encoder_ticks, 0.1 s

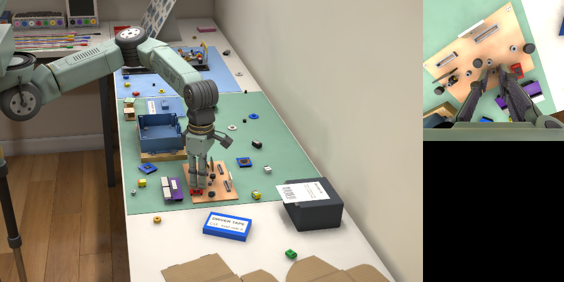R joints -27 104 92 98 76 85 -42, 706 -203 808, 0 0 -100, -48 -88 0, 21. Torso joints 567. Base. Camera 521 -1390 1578, 16 86 -48, 99 -17 2
1743,3234,3100,3166,2916,3020,1569,21,567,0,0,2048

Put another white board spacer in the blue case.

1743,3234,3100,3166,2915,3020,1570,9,567,0,0,2048
